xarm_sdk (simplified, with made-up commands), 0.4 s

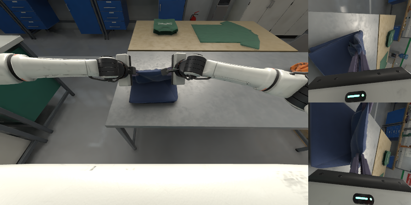R 623 -74 142, 71 23 -66, 67 2 74, 8. L 616 103 142, 73 -18 -66, 67 2 74, 8. Base. Head 0 55. Camera 142 0 523, 57 0 -82, 0 -100 0
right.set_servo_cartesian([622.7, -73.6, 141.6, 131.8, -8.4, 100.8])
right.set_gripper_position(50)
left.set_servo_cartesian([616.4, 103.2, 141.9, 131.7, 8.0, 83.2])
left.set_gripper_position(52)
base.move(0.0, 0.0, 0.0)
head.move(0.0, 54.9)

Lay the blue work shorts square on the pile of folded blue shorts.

right.set_servo_cartesian([585.8, -75.3, 113.2, 133.2, -8.2, 100.5])
right.set_gripper_position(42)
left.set_servo_cartesian([580.9, 102.0, 113.5, 132.9, 8.2, 83.3])
left.set_gripper_position(37)
head.move(0.2, 54.9)
